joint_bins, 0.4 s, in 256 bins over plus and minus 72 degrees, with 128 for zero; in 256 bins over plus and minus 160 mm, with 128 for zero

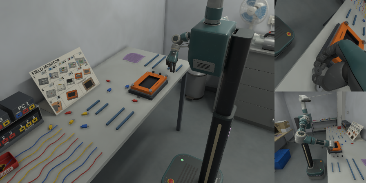R joints 12 76 -39 92 114 -67 -102, 355 -350 875, 1 0 -100, -13 99 0, 14, tips 15 31 124, 24 59 125, 7 60 126, -10 42 56, -22 41 51. Torso joints 802. Base. Camera -196 1072 1715, 43 -70 -57, -86 -51 -2

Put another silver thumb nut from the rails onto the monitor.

156 102 117 129 97 77 99 0 129 130 126 128 127 127 127 126 127 128 129 128 128 128 128 128 128 128 128
